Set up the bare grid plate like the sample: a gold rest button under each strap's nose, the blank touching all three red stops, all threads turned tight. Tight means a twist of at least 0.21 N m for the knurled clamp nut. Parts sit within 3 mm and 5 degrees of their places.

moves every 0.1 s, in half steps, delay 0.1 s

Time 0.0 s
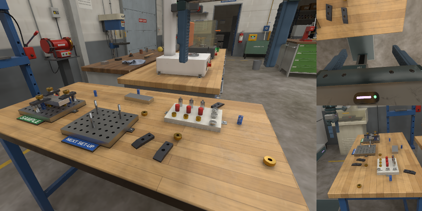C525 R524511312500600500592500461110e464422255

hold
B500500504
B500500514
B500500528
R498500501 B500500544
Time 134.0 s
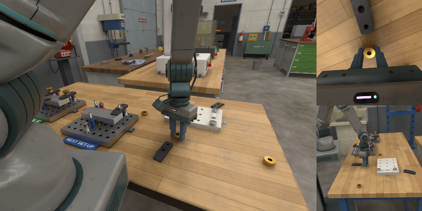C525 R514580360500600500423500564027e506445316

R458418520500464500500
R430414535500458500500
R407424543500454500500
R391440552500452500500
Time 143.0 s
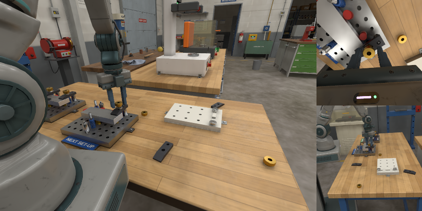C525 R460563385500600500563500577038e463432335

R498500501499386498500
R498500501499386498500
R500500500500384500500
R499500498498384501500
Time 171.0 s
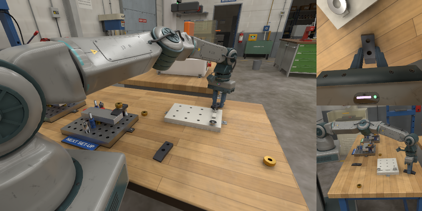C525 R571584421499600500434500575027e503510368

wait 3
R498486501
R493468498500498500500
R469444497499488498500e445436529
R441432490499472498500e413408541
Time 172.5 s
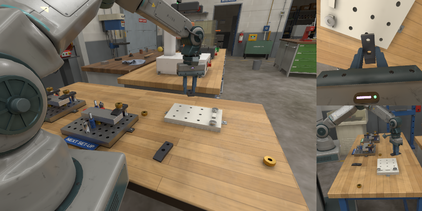C525 R527562413500600500403500477027e458462370

R370480478498400501500
R370482478500400500500
R370484478500400500500
R370486478498400501500
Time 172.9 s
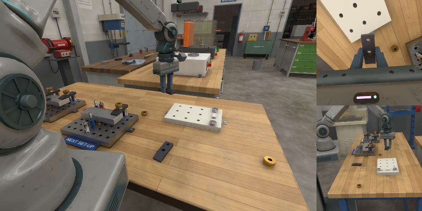C525 R501558409500600501440501420027e446448358

R368488479498400501500
R369490481498400501500
R370492478500400500500
R370494478500400500500
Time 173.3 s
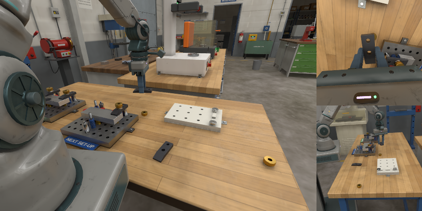C525 R475556405500600500506500400027e439438347

R370498478498400501500
R370500478498402501500
R374504479500406500500
R383508480500416500500
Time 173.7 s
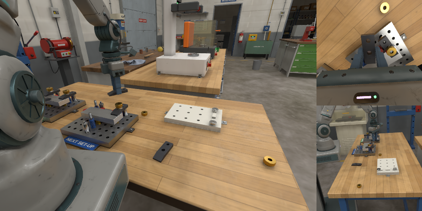C525 R449556400500600500568500427027e434434339

R409514485500434500500
R439518491498456501500
R471512496499478503500
R490504497501492502500
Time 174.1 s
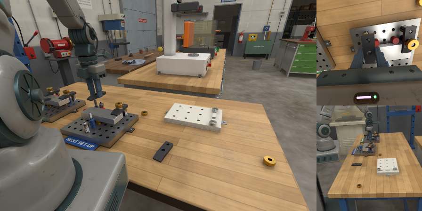C525 R432559397501600500592499461027e431434339

hold
hold
hold
R503508501
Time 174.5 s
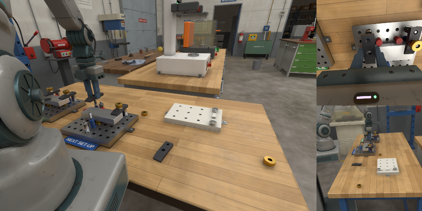C525 R432559397500600500593500462027e431434339

R503514501
R503518501
R500514500
R499510498
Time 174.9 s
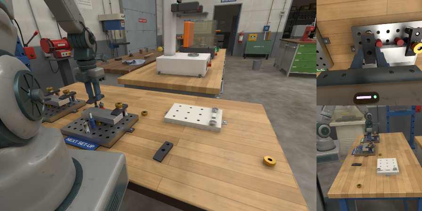C525 R432562397500600500593500462027e431435341

hold
hold
R502500499
R502490499
R502486499
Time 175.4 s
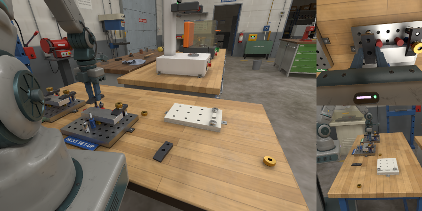C525 R433561397500600500593500462027e431435340

R500484500
hold
R501496502
hold
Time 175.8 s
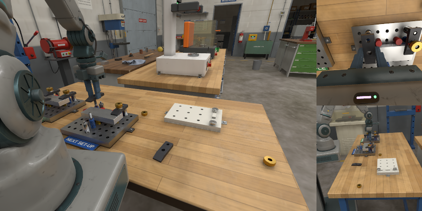C525 R433559397500600500593500462027e431434339

hold
R499506498
R499512496
R499516496
R499514498
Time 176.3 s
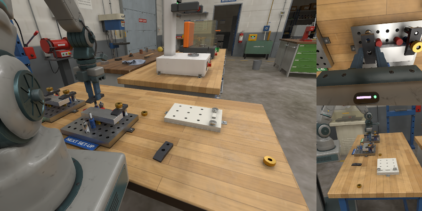C525 R432561397500600500593500462027e431435340

hold
R500502500
hold
hold
R500508500
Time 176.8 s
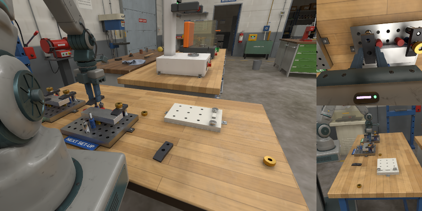C525 R432563397500600500593500462027e431435341

R500518500
R500524500
R500522500
R500516500
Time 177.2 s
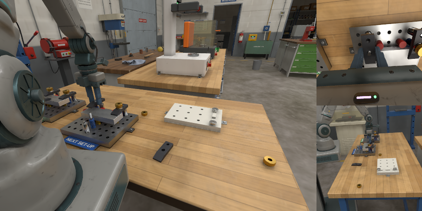C525 R432567397500600500593500462027e431437344

R500512500
hold
hold
R499506498
R499502496
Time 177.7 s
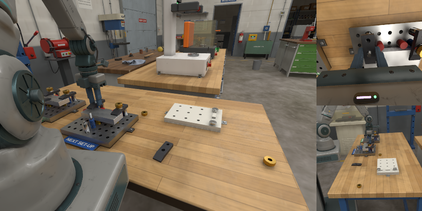C525 R432567397500600500593500462027e431438344

hold
R498504494
R501504497
R502506499
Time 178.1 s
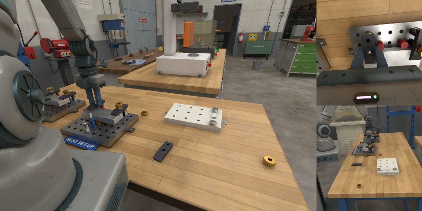C525 R432568397500600501593500462027e430438344

hold
hold
hold
R500500500500500500510
hold
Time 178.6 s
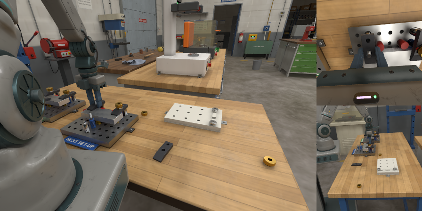C525 R432568397500600500593500462027e430438345

hold
hold
R500490500
R500472500
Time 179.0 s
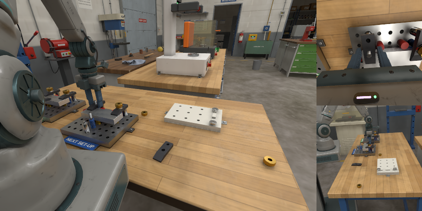C525 R432568397500600500593500462037e430438345

R513448500
R533428498
R568430500
R603448502
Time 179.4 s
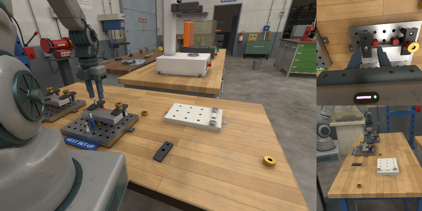C525 R438556397500600501593500462037e435432337

R627470501e543492495
R636482502
R635490500
R637496500
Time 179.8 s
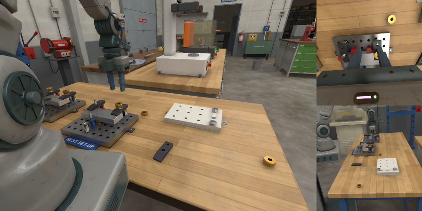C525 R464551397499600500593501462037e444431337

R637500502
R637502502
R637504502
R637506502499500498500
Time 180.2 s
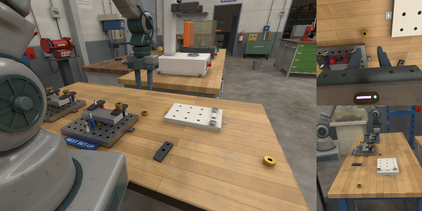C525 R491551398499600500593501462037e456435342

R637510500
R635514500
R635518500
R636522502
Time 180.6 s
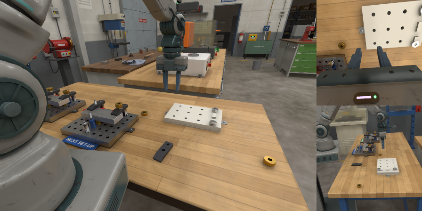C525 R519554398500600500593500462037e470442348

R634528503
R631532502
R626542500
R620552500
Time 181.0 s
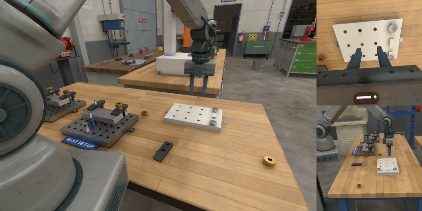C525 R545560399500600500593500462037e486454353

R594560501
R561560503
R529544502
R509522501
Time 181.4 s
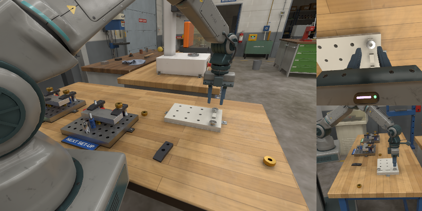C525 R559572399499600500593501462037e498467356

hold
hold
hold
R501506502
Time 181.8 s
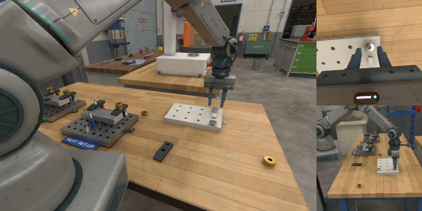C525 R559572399500600500593500462037e498467356

R503512503
R503522501
R502526499
R500520500
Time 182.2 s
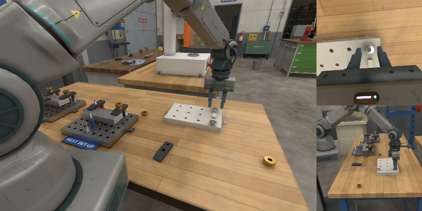C525 R560576399500600500593500462037e499470356

hold
hold
R497500499500500500463
hold
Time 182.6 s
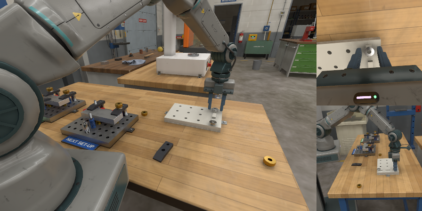C525 R560577399500600500593500462035e499470357

R500500500
hold
R500498500
R500486500
R496468500
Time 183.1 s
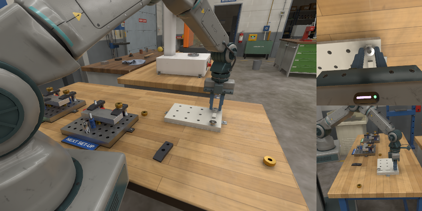C525 R559576399500600500593500462025e499470357

R478448500500494500500
R454440498500488500500e456446491
R425444500500480500500e443436490
R406456499498474501500
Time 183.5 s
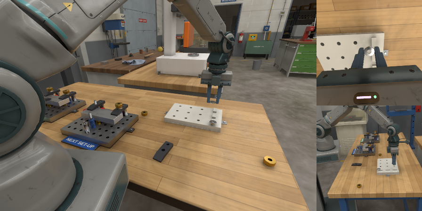C525 R552566399500600501595500469025e491460354

R395468499498468501500
R393476500500464500500
R393480500500462500500
R392482498498462501500
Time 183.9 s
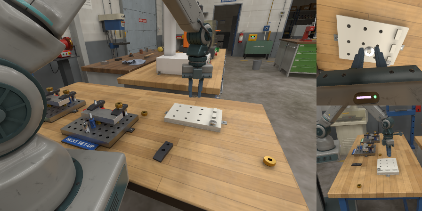C525 R531560399501600501600499493025e480448350

R392484498498462501500
R391486500500462500500
R391488500501464502500
R390490499499464503500
